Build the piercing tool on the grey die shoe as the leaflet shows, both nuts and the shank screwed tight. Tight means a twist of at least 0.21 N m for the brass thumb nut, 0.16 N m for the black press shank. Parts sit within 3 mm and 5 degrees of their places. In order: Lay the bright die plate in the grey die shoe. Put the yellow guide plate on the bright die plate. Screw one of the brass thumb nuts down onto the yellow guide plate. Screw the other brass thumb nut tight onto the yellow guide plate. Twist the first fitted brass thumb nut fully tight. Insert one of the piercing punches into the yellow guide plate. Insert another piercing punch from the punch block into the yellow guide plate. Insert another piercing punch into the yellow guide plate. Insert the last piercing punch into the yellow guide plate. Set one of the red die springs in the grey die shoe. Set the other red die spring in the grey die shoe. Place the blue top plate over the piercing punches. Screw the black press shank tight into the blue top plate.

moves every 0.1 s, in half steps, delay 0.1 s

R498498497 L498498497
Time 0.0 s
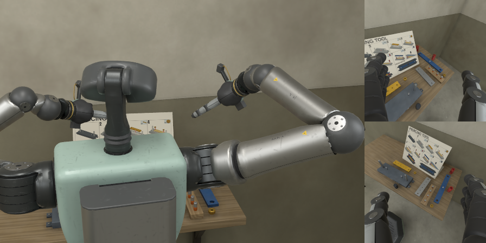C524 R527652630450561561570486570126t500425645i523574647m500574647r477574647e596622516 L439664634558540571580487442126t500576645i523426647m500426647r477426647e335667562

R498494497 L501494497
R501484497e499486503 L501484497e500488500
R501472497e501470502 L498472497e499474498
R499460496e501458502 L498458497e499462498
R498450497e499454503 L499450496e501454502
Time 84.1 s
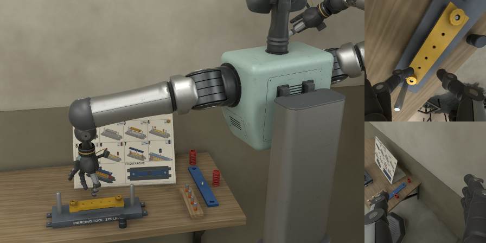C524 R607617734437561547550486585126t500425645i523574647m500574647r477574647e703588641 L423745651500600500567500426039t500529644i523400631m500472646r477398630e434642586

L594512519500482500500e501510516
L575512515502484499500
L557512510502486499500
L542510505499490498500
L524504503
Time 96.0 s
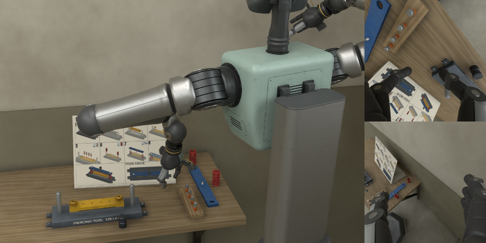C524 R608617735437561547550486585126t500425645i523574647m500574647r477574647e703588642 L497736653493596527433515427048t500534645i523398629m500468646r477398629e438653601

L576528495502570518500e531522585
L560536493504564517500e531534546
L547540490504556517500e522544512
L529538493503540512500e513540479
L514538496502520506500e502526463
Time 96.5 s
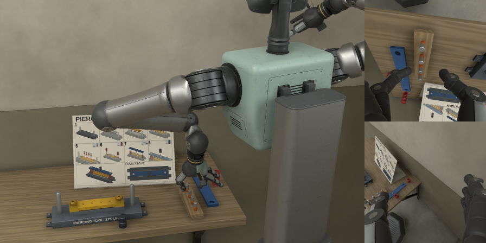C524 R608617735437561547550486585126t500425645i523574647m500574647r477574647e703588642 L516744652496595533402503481048t500534645i523398629m500468646r477398629e445660620

L503528498501508502500
L502510499
hold
hold
hold
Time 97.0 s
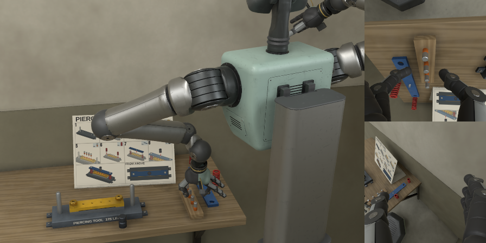C524 R608617735437561547550486585126t500425645i523574647m500574647r477574647e703588642 L518750652497594534400500491048t500534645i523398629m500468646r477398629e445663614

L500516500501498502500t500497500m500503500
L501532502t500495500m500505500
L501540502502498499500
L500540500t500495500m500505500
L499532498t500495500m500504500
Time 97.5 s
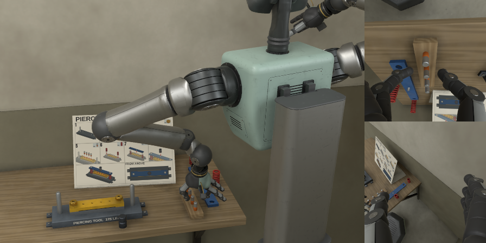C524 R608617735437561547550486585126t500425645i523574647m500574647r477574647e703588642 L518756653496594534401500489041t500531645i523398629m500472646r477398629e445664613

L501520497t500495500m500504500
L501510497t500495500m500504500
Lt500495500m500504500
Lt500495500m500504500
Lt500495500m500504500
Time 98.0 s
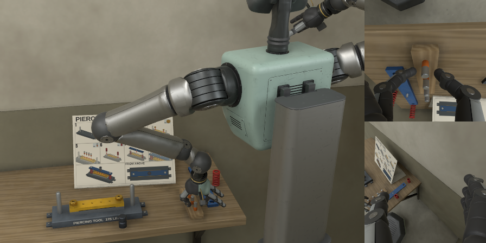C524 R608617735437561547550486585126t500425645i523574647m500574647r477574647e703588642 L518761653496594534401500489029t500524645i523398629m500478646r477398629e445665612

Lt500495500m500504500
Lt500495500m500504500
Lt500495500m500504500
Lt500496500m500504500
Lt500496500m500504500
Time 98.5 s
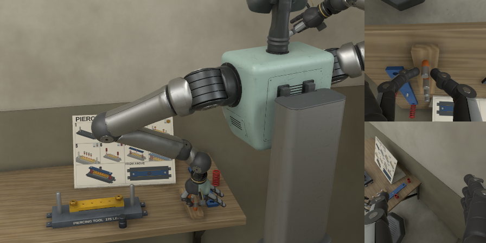C524 R608617735437561547550486585126t500425645i523574647m500574647r477574647e703588642 L518761653497594534401500489017t500518645i523398629m500483646r477398629e445664612

Lt500496500m500504500
Lt500495500m500504500
Lt500493497i500501501m500512495r500501501
Lt500481491i500504503m500529484r500505504
Lt500472483i500506505m500542470r500506505
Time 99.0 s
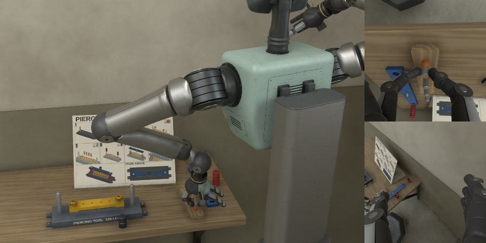C524 R608617735437561547550486585126t500425645i523574647m500574647r477574647e703588642 L518761653497594534401500489010t500514645i523398629m500486647r477398629e445664612

L501494497t500471482i500506505m500543469r500506505
L501476497t500471482i500506505m500543469r500506505
L492458498498496501500i500506505r500506505
L467444498497486499500t500472483i500507505r500507505e492488491
L439440495496474498500i500507504r500507504e482468491
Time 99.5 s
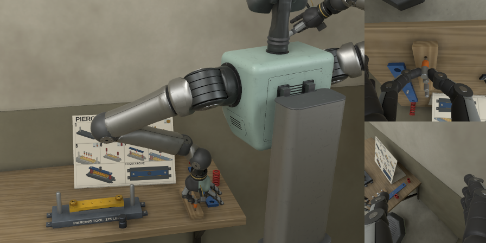C524 R608617735437561547550486585126t500425645i523574647m500574647r477574647e703588642 L518756653496594534401500488007t500512644i523406636m500487646r477406636e445665611

L415438495496462498500i500507504r500505503e474452486
L397438494494456499500i500507504r500506503
L387442494494456499500i500507504r500507504
L383452492494456499500i500507504
L379464492497458499500i500507503r500505503
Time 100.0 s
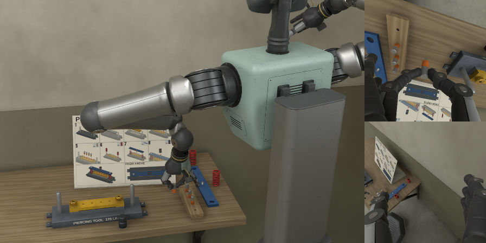C524 R608617735437561547550486585126t500425645i523574647m500574647r477574647e703588642 L495740652488595528410501457007t500512644i523416642m500487646r477415642e437651603

L379474492498462501500
L376484492499464503500
L377490493499468503500
L376494494499468503500
L376496494502468503500
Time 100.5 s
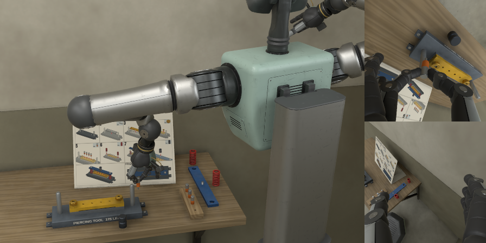C524 R607617735437561547550486585126t500425645i523574647m500574647r477574647e703588642 L462734651479596520430499428007t500512644i523423645m500487646r477420645e434639582

L375500493502468503500e503478469
L376504492502468503500
L380508494503468505500
L395520494503470505500
L417536495503472505500
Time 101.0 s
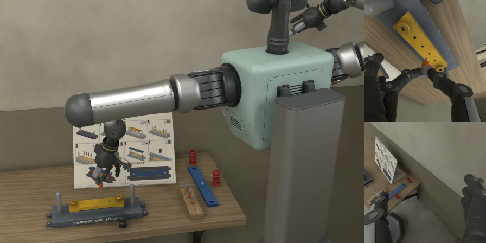C524 R607617735437561547550486585126t500425645i523574647m500574647r477574647e703588642 L428735649471595513455499411007t500512644i523423645m500487646r477420645e435634574

L446548498502476503500
L473546496502484503500
L492534498
L501516497
L503504498
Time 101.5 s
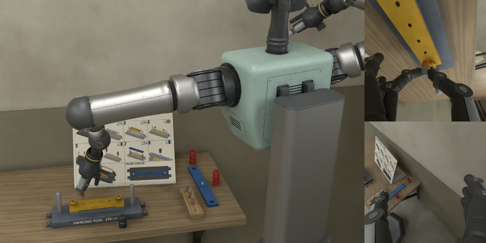C524 R607617735437561547550486585126t500425645i523574647m500574647r477574647e703588642 L414746649467594509472500404007t500512644i523423645m500487646r477420645e435638578

hold
hold
hold
hold
L503498501
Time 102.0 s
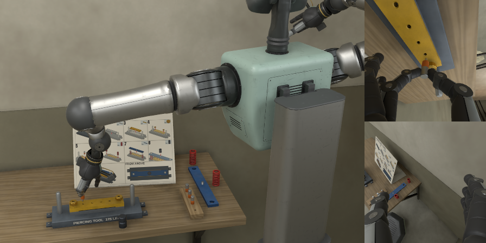C524 R607617735437561547550486585126t500425645i523574647m500574647r477574647e703588642 L414747649467594510472500404007t500512644i523423645m500487646r477420645e435639579

hold
hold
hold
L502500499502500499500
L501504497506500498500
L499508496508502497500
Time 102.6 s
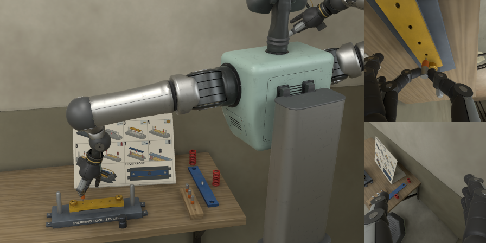C524 R607617735437561547550486585126t500425645i523574647m500574647r477574647e703588642 L414747649467594511472501404007t500512644i523423645m500487646r477420645e435639579

L501508497508502497500
L501508497
L501508497503500501500
L502508499
L502508499
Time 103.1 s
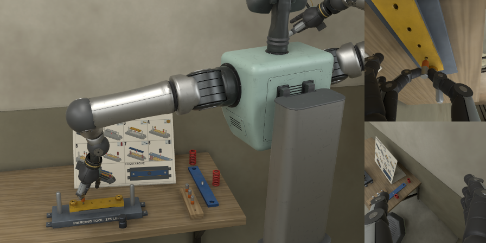C524 R607617735437561547550486585126t500425645i523574647m500574647r477574647e703588642 L414750649468594515471506404007t500512644i523423645m500487646r477420645e435639576

L502508499
L502508499
L502508499
L502508499t500473484m500544468
L502506499
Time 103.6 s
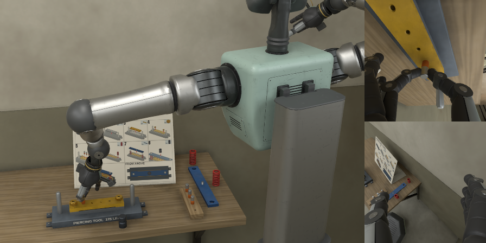C524 R607617735437561547550486585126t500425645i523574647m500574647r477574647e703588642 L414753649468594515471506404007t500512644i523423645m500487646r477420645e435640577

hold
hold
hold
hold
L501502497t500481491m500532482
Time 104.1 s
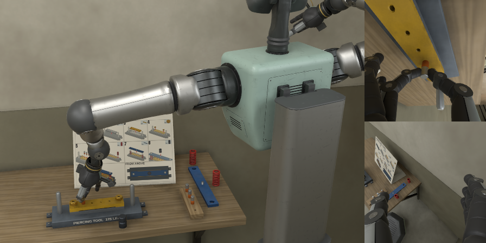C524 R607617735437561547550486585126t500425645i523574647m500574647r477574647e703588642 L414753649468594515471506404006t500512644i523423645m500487646r477420645e435640577

Lt500495498m500508497
Lt500501500m500500501
Lm500499500
L501500497t500501500
L502494499t500501500m500500499
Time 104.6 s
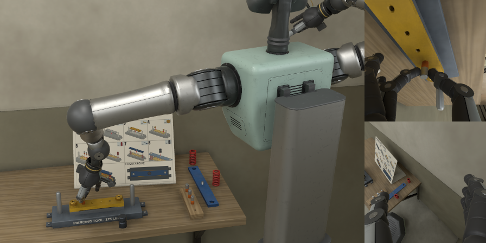C524 R607617735437561547550486585126t500425645i523574647m500574647r477574647e703588642 L414754649468594515471506405011t500513644i523423645m500485647r477420645e435640577

L502474499t500504500i500498499m500498499r500499499
L506454498500502500500t500510500i500489495m500493499r500490494
L530438502497514499500t500514500i500486492m500489500r500487492
L560432508494528499500t500515501i500483490m500487501r500486492
L593442512493538500500t500513501i500485490m500489501r500487491
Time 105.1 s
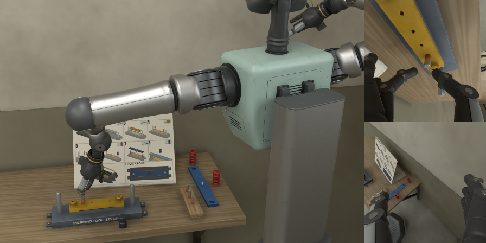C524 R607617735437561547550486585126t500425645i523574647m500574647r477574647e703588641 L418743649470594516464505407028t500523644i523413640m500477646r477411639e435637574

L615460517492542498500i500488492r500489492e495490511
L627478521493542497500i500493494e493500526
L633488522495540496500r500496496e494512538
L632498517498536497500i500498498r500498498e495518547
L635500518498538497500i500496496
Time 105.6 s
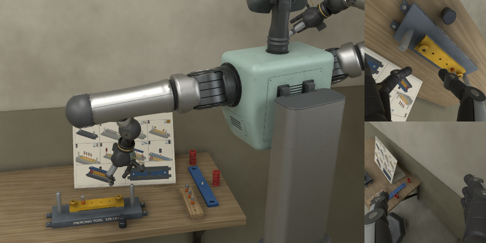C524 R607617735437561547550486585126t500425645i523574647m500574647r477574647e703588642 L451736654479595521432501427047t500533645i523401633m500469647r477400632e435636577

L633498519499538498500i500496496r500497498
L635500518499536498500r500496496
L633502519499536498500i500496496r500497497
L633506519502538499500i500496496e523540613
L630514518503540501500e531544614
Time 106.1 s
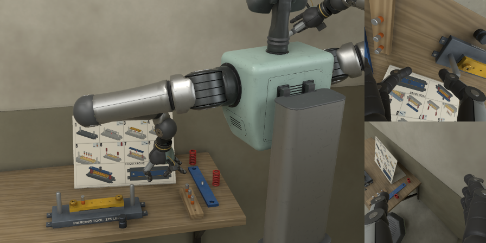C524 R607617735437561547550486585126t500425645i523574647m500574647r477574647e703588642 L487736660488596527411502454047t500533645i523401633m500469647r477397629e435645598

L625524517504540502500e542552609
L604540512505538504500i500496496e543558575
L580550509505534504500e536556539
L544550502504522502500e521540503
L516540499
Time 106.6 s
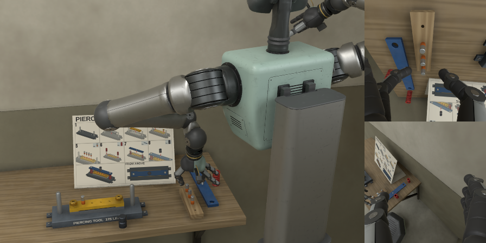C524 R608617735437561547550486585126t500425645i523574647m500574647r477574647e703588641 L515746664496594533401500487047t500533645i523402633m500469647r477397629e445659622

L502524496503502501500i500496496
hold
hold
hold
L498514501t500498500m500502500
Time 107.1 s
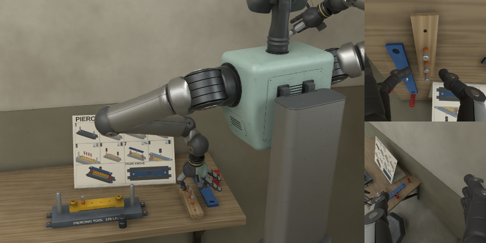C524 R608617735437561547550486585126t500425645i523574647m500574647r477574647e703588642 L516750663496594534401500489047t500533645i523402633m500469647r477397629e446662620

L498530501t500495500m500505500
L499540498
L498540497t500495500m500505500
L498532497t500495500m500505500
L499524496t500495500m500505500
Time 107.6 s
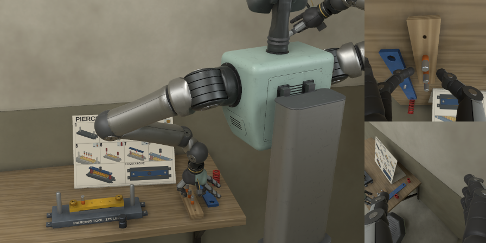C524 R608617735437561547550486585126t500425645i523574647m500574647r477574647e703588642 L515759664496594534401500489037t500529645i523402633m500474647r477397629e447665617

Lt500495500m500505500
Lt500495500m500505500
L499498498t500495500m500505500
Lt500495500m500505500
Lt500495500m500505500
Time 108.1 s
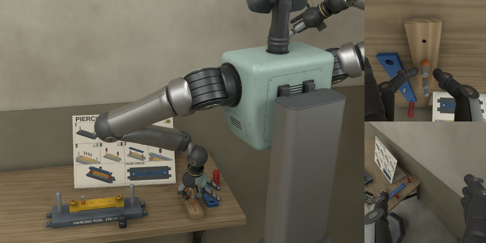C524 R608617735437561547550486585126t500425645i523574647m500574647r477574647e703588642 L515761664496594534401500489023t500522645i523402633m500481647r477397629e447666616

Lt500495500m500505500
Lt500495500m500505500
Lt500495500m500505500
L501500497t500495500m500505500
Lt500499500m500502500
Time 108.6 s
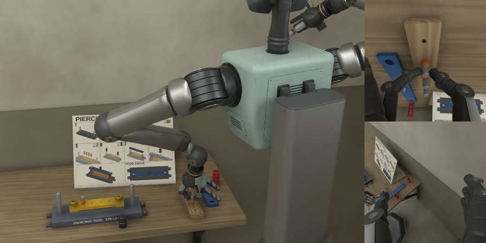C524 R608617735437561547550486585126t500425645i523574647m500574647r477574647e703588642 L515761664496594534401500489012t500516645i523402633m500487647r477397629e447666616

Lt500488495i500497497m500519491r500503503
Lt500477488i500500499m500535478r500506505
Lt500469481i500503502m500544466
Li500504503m500543468r500506505
L499486496i500504503m500543468r500506505
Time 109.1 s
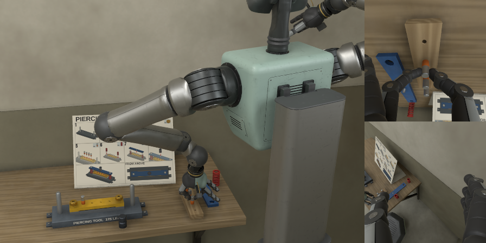C524 R608617735437561547550486585126t500425645i523574647m500574647r477574647e703588642 L516761664496594534401500489006t500513644i523407637m500489646r477402633e447666616

L498466497t500471483i500502501r500506505
L481448496499492498500i500501500r500507505
L454436492496480498500e482464498
L426432487494466499500e472452490
L404426483494458499500t500472483i500497498r500504502e467438476
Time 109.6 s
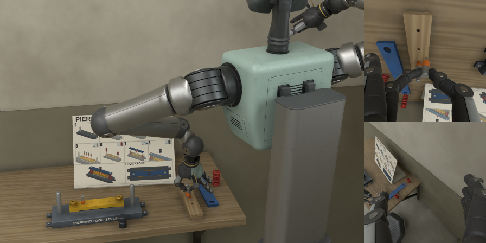C524 R608617735437561547550486585126t500425645i523574647m500574647r477574647e703588642 L509749663494594532402501479006t500512644i523415642m500489646r477411640e444661615

L393430470494452499500r500504502e463436455
L392440457497450499500r500505503e466438431
L389458439497452499500r500505503e473440402
L392478425498456501500
L388492433499460503500
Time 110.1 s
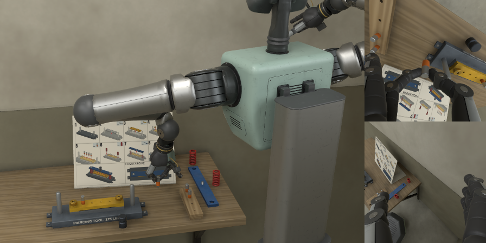C524 R608617735437561547550486585126t500425645i523574647m500574647r477574647e703588642 L480734652483596524420500440006t500512644i523415643m500489646r477417643e435645598

L381496462499466503500
L372498492499470503500
L369500513501476502500
L370502522502478503500
L376508523502476503500
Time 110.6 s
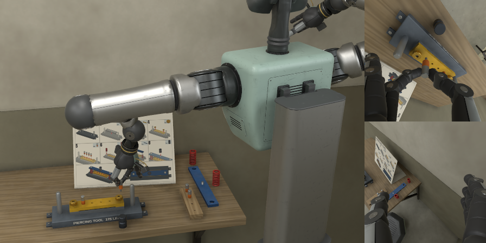C524 R607617735437561547550486585126t500425645i523574647m500574647r477574647e703588642 L446734647475595518441499420006t500512644i523415642m500489646r477418644e435635574

L387522518502474503500
L415542509502476503500
L447552504502480503500
L476548500502488503500e497512521
L493532497
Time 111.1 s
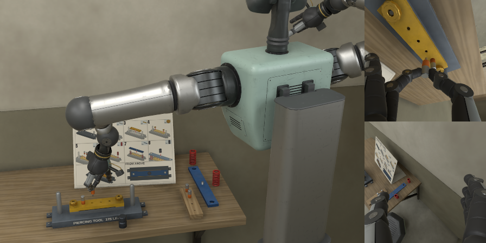C524 R607617735437561547550486585126t500425645i523574647m500574647r477574647e703588642 L423744651470594513459499409006t500512644i523415642m500489646r477418644e435638577

L501512497
hold
hold
hold
hold
hold
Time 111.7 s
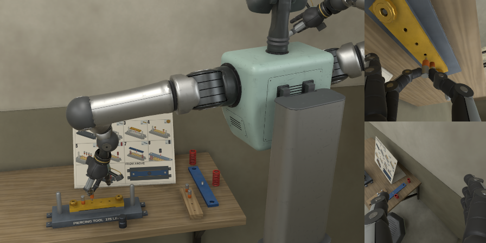C524 R607617735437561547550486585126t500425645i523574647m500574647r477574647e703588642 L422747651469594513459499409006t500512644i523415642m500489646r477418644e435638578

L501498502
hold
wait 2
L502500499502500499500
L500504500502500496500
L499508498504500495500
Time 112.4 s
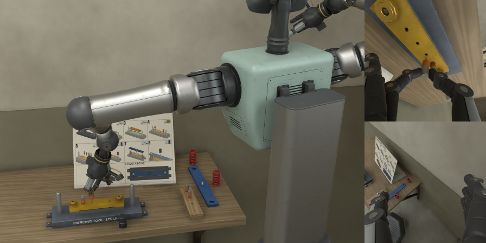C524 R607617735437561547550486585126t500425645i523574647m500574647r477574647e703588642 L422747651469594514459500409006t500512644i523415642m500489646r477418644e435638579

L497508499504502495500
L498508497
L499508496501500497500
L502508499
L503508501
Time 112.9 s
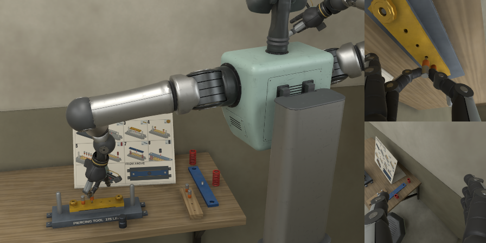C524 R607617735437561547550486585126t500425645i523574647m500574647r477574647e703588642 L422750651473595516459503409006t500512644i523415642m500489646r477418644e435639578

L502508499
L502508499
L502508499
L502508499
L502506499
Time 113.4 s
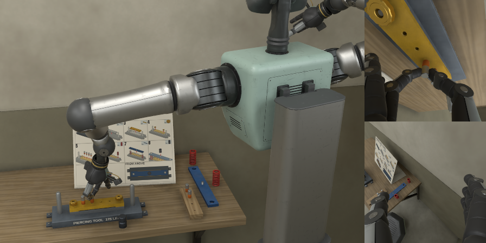C524 R607617735437561547550486585126t500425645i523574647m500574647r477574647e703588642 L422753651473595516459503409006t500512644i523414642m500489646r477418644e435640579

hold
hold
hold
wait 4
Lt500472484m500544467
L502502499t500485494i500498499m500525487
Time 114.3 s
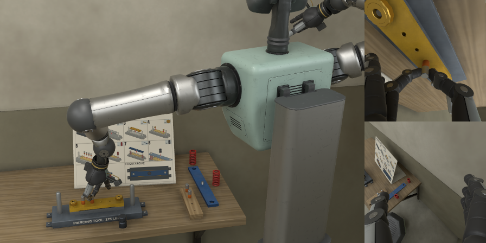C524 R607617735437561547550486585126t500425645i523574647m500574647r477574647e703588642 L422753651473595516459503409006t500512643i523414642m500489646r477418644e435640579

L502504499t500500499i500499500m500501500
Lt500501500m500500501
L502502499i500501500m500499500
L501500497t500500499
L501496497t500501500i500498499m500499499r500499499
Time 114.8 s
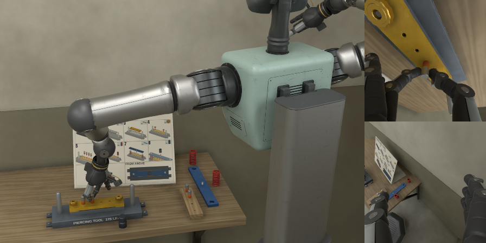C524 R607617735437561547550486585126t500425645i523574647m500574647r477574647e703588642 L422754651473595516459503409010t500514644i523416643m500486647r477418644e435641579

L501484497t500505500i500495497m500495499r500497499
L502466499t500511501i500487492m500490500r500489493
L518454502498506501500t500514501i500491494m500488500r500485490
L547450509498518501500t500514501i500488491m500487501r500488491
L576452519497530502500t500512500i500492494m500490500r500489492
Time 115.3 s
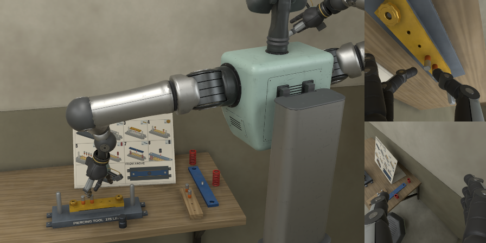C524 R607617734437561547550486585126t500425645i523574647m500574647r477574647e703588641 L424747652474595516455503410030t500524644i523410639m500477646r477409639e435638577

L599456525497538502500t500507500m500493500r500494495
L615464528497542502500t500504500i500495496
L622472531497542502500i500496497r500495495e495508547
L623480533497540499500i500496497e495512561
L622488531499536498500i500496497e499518570
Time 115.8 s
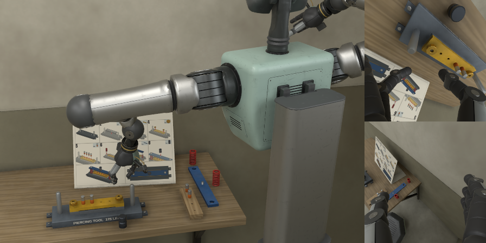C524 R607617735437561547550486585126t500425645i523574647m500574647r477574647e703588642 L453737659479595522427500432047t500533645i523403634m500468647r477401632e434638582

L623494528499534498500i500496496
L622496531499534498500i500496496
L625500532501534497500i500497497
L624502530501532497500
L621508530502532499500e533532606
